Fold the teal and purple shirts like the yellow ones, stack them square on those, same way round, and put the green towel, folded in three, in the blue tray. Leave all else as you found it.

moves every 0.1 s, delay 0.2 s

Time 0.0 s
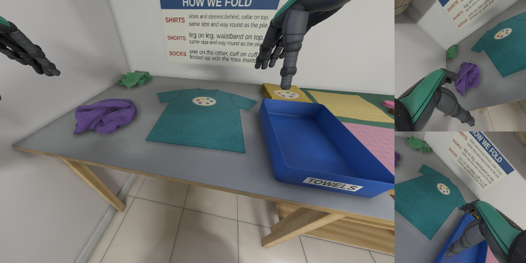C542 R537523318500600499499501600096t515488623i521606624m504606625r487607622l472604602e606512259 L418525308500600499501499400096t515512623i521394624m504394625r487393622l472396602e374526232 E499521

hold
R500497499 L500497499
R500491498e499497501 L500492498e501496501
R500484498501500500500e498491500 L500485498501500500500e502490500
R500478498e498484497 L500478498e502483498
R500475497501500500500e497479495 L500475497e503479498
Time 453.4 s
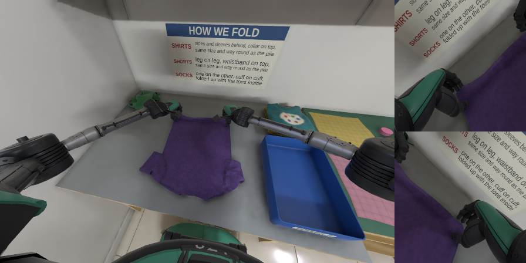C549 R535626373498597524494476597038t515519625i521574625m504572625r488572622l472573609e589560274 L468626383508597523466524409038t515481624i521427625m504428625r487426622l472427609e405567285 E509543

hold
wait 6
R502499504501500500500 L500499504501500499500
R504498511502500500500 L500498511502500499500
R505491511502499500500 L499491512502502499500
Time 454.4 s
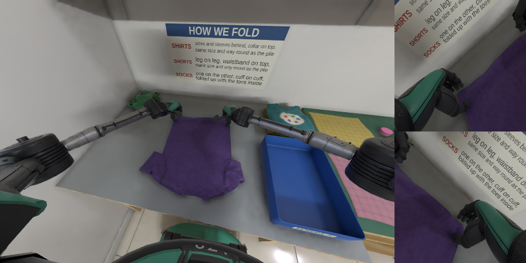C549 R535626373498597524494476597038t515520624i521574625m504574626r488574622l472576610e589560274 L468626383508597523466524409038t515480624i521427625m504427625r487426622l473424609e405567285 E509543

R503480505500496500500 L499481506500505501500
R502469496497494499500 L497469497497507502500
R500462489496492499500e517472500 L497462489496507502500
R500462484495492499500 L495461485496508502500
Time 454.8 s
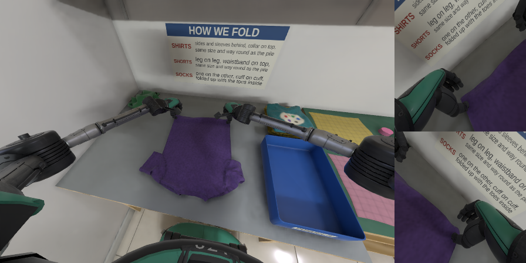C549 R536621376498597525491475596038t515520624i521574625m504574626r488574622l472576610e590556274 L468621386509597523463525411038t515480624i521427625m504427625r487426622l473424609e404563287 E509543

R499466481495492499500 L495466482496508502500
R498471478495492499500 L493471478495509502500
R498474474495491499500 L492474474495509502500
R498475470495491499500 L490475471496509503500
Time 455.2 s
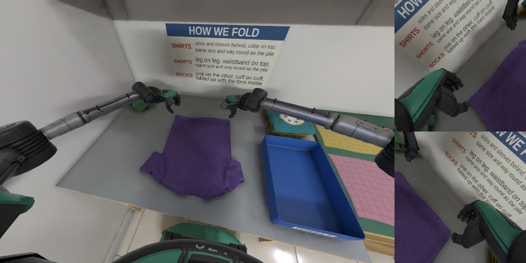C549 R536607370497598519480481596038t515520624i521574625m504574626r488574622l472576610e598546273 L466607380509598518453520414038t515480624i521427625m504427625r487426622l473424609e397555285 E509543

R498476468495491499500 L490476470496509503500e480482486
R499478471496492499500 L491479472496508502500
R499483477497494499500 L493483478497506501500
R499490486497496500500 L496489486497504501500
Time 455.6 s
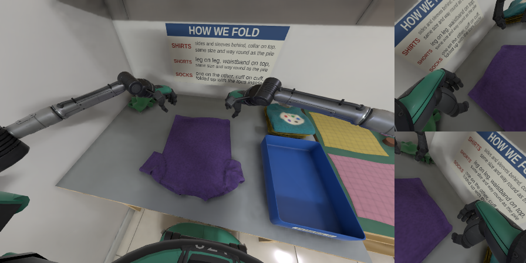C549 R535597358496599513468487594038t515520624i521574625m504574626r488574622l472576610e605541267 L462597369507599511442513420038t515480624i521427625m504427625r487426622l473424609e389549280 E509543

R499495494498498500500e502492499
Re501495500
L500500500
hold
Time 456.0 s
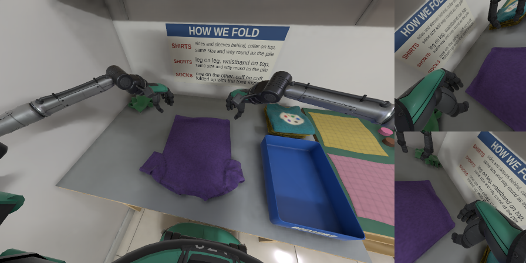C549 R535593353496599510464489593038t515520624i521574625m504574626r488574622l472576610e606538266 L461593364507599508438511422038t515480624i521427625m504427625r487426622l473424609e388547278 E509543

R500499498 L499499498
R501500490 L495501491
R501502479499501500500 L491502481499499501500
R502504466498503499500 L484503469498497502500
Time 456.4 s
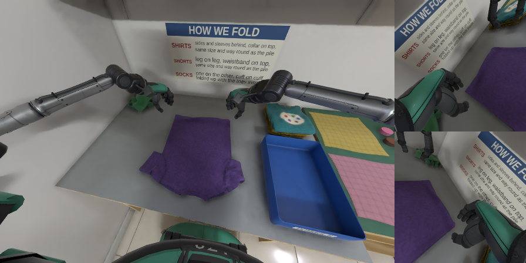C549 R535593352496599510464490593038t515520624i521574625m504574626r488574622l472576610e607538265 L461593363507599508438510422038t515480624i521427625m504427625r487426622l473424609e387547277 E509543

R503505455497503499500 L480504459498497502500
R503505450496503499500 L478506454497497502500
R503506450496503499500e515498477 L479506454497497502500
R502508452497503499500e512499479 L481508455497497501500
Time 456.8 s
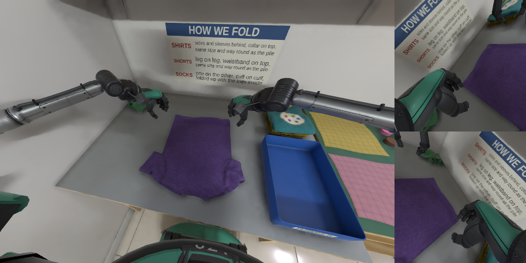C549 R536595338497600507466492594038t515520624i521574625m504574626r488574622l472576610e613539257 L454595350504600507440508420038t515480624i521427625m504427625r487426622l473424609e378542265 E509543

R501510453497503499500e511500480 L483511455497497501500
R500516454497503499500 L485516455497497501500
R500518456497504499500 L486518456498497501500
R500523457497504499500 L487522456498496501500
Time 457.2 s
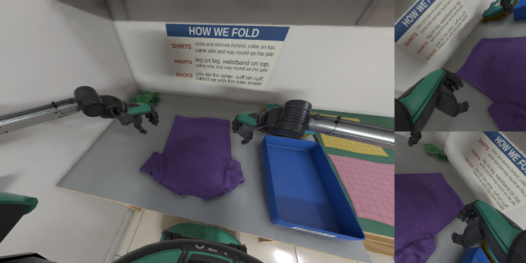C549 R537598319499600504471496596038t515520624i521574625m504574626r488574622l472576610e618540249 L447598332502600503444504417038t515480624i521427625m504427625r487426622l473424609e372534251 E509543

R500523458498503500500 L488523458498497501500
R500520465498502500500 L491519465498497501500
R500514474 L493514474
R499507487499501499500 L496507486
